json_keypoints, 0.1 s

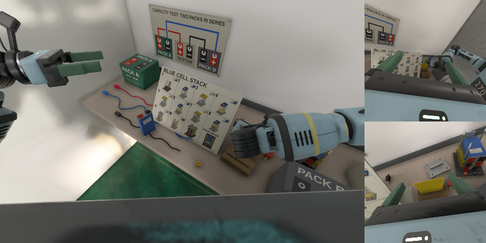R 446 -298 175, 62 -57 -54, -68 -73 -1, 110. L 456 192 454, 32 -94 -7, -92 -33 23, 110. Base. Camera 97 -2 635, 66 -2 -76, -4 -100 0
{"right": {"points": [371.7, -228.9, 239.8, 490.4, -250.5, 176.1, 401.5, -345.1, 174.8]}, "left": {"points": [417.2, 305.6, 462.4, 396.1, 171.0, 469.2, 515.2, 213.5, 439.4]}, "base": [0.0, 0.0, 0.000]}

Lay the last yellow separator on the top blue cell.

{"right": {"points": [366.8, -223.1, 234.9, 486.2, -244.5, 172.3, 397.7, -339.6, 170.9]}, "left": {"points": [417.0, 305.3, 463.0, 395.8, 170.6, 469.8, 515.0, 213.1, 440.2]}}
